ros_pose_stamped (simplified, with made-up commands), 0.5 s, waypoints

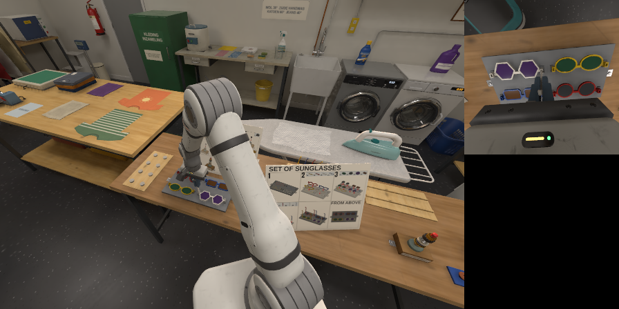R 545 177 942, -1 0 -100, 53 85 0, 3. Base. Head -13 44. Camera 3 132 1636, 70 -16 -69, -22 -97 0
pose: {position: {x: 0.5447, y: 0.1775, z: 0.9423}, orientation: {x: -0.278, y: -0.961, z: -0.001, w: 0.005}}
gripper: {position: 0.0030}
base: {forward: 0.0000, left: 0.0000, turn_left: 0.000}
head: {pan: -0.226, tilt: 0.767}

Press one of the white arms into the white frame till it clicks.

pose: {position: {x: 0.5447, y: 0.1769, z: 0.9394}, orientation: {x: -0.278, y: -0.961, z: 0.000, w: 0.002}}
gripper: {position: 0.0000}
base: {forward: 0.0001, left: 0.0000, turn_left: 0.000}
